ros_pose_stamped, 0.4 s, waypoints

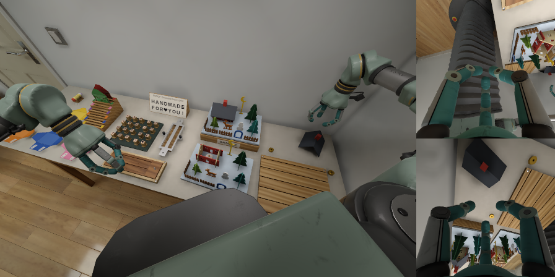R 386 -654 185, 0 1 -100, -65 76 1, 44, tips 0 -30 146, 26 15 147, -26 15 147. L 398 157 244, -43 -36 -83, 86 -44 -25, 14, tips 0 15 147, 13 -7 146, -13 -7 147. Base. Head -20 52. Camera 96 -28 671, 58 -21 -79, -34 -94 0
right_pose: {position: {x: 0.3858, y: -0.6540, z: 0.1847}, orientation: {x: -0.347, y: 0.938, z: 0.004, w: 0.001}}
right_gripper: {position: 0.0441}
right_thumb: {thumb_x: 0.0000, thumb_y: -0.0302, thumb_z: 0.1465}
right_index: {index_x: 0.0259, index_y: 0.0154, index_z: 0.1467}
right_middle: {middle_x: -0.0258, middle_y: 0.0149, middle_z: 0.1465}
left_pose: {position: {x: 0.3980, y: 0.1568, z: 0.2442}, orientation: {x: 0.798, y: 0.527, z: -0.290, w: 0.034}}
left_gripper: {position: 0.0144}
left_thumb: {thumb_x: 0.0000, thumb_y: 0.0154, thumb_z: 0.1465}
left_index: {index_x: 0.0132, index_y: -0.0074, index_z: 0.1465}
left_middle: {middle_x: -0.0130, middle_y: -0.0073, middle_z: 0.1466}
base: {forward: 0.0000, left: 0.0000, turn_left: 0.000}
head: {pan: -0.349, tilt: 0.907}

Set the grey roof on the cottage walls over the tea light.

right_pose: {position: {x: 0.3641, y: -0.7199, z: 0.1225}, orientation: {x: -0.290, y: 0.957, z: 0.000, w: -0.002}}
right_thumb: {thumb_x: 0.0000, thumb_y: -0.0306, thumb_z: 0.1465}
right_index: {index_x: 0.0260, index_y: 0.0154, index_z: 0.1466}
right_middle: {middle_x: -0.0260, middle_y: 0.0149, middle_z: 0.1465}
left_pose: {position: {x: 0.3984, y: 0.1571, z: 0.2439}, orientation: {x: 0.798, y: 0.527, z: -0.290, w: 0.034}}
left_thumb: {thumb_x: 0.0000, thumb_y: 0.0160, thumb_z: 0.1462}
left_index: {index_x: 0.0135, index_y: -0.0075, index_z: 0.1467}
left_middle: {middle_x: -0.0132, middle_y: -0.0075, middle_z: 0.1468}
base: {forward: 0.0001, left: 0.0000, turn_left: 0.000}
